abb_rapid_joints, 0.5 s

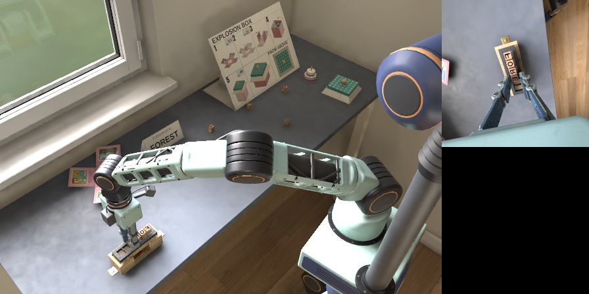R joints -57 55 -34 74 32 60 115, 511 372 85, 0 0 -100, -99 11 0, 25. Torso joints 405. Base. Camera -90 722 1108, 44 -55 -71, -78 -62 0
MoveAbsJ [-57.2,55.0,-34.2,74.2,32.3,60.1,115.0], vmax, fine, tool0;
g_MoveTo 24.8;
Set_torso [405.0];
Set_base [0.0,0.0,0.0];

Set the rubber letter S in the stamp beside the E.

MoveAbsJ [-56.7,46.9,-38.6,86.6,32.7,57.7,112.2], vmax, fine, tool0;
g_MoveTo 35.8;
Set_torso [405.9];
Set_base [-0.1,0.0,0.0];
